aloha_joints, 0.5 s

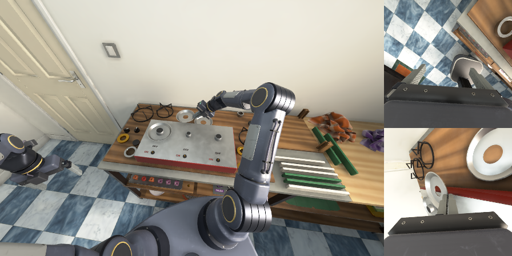R joints 17 40 2 81 30 47 -6, 610 -233 969, 37 58 -73, -39 -62 -68, 3. L joints 4 10 -22 101 -16 62 -9, 382 409 1027, 0 0 -100, 17 -99 0, 110. Torso joints 534. Base. Head -18 49. Camera 47 -25 1545, 62 -21 -75, -32 -95 0
[0.069, 0.173, -0.384, 1.755, -0.286, 1.089, -0.154, 1.00, 0.298, 0.697, 0.028, 1.407, 0.526, 0.812, -0.113, 0.03, 0.534, 0.000, 0.000, 0.000, -0.322, 0.852]

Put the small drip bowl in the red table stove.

[0.068, 0.174, -0.384, 1.754, -0.286, 1.088, -0.154, 1.00, 0.429, 0.432, 0.090, 1.799, 0.572, 0.804, -0.333, 0.00, 0.534, 0.000, 0.000, 0.000, -0.320, 0.851]
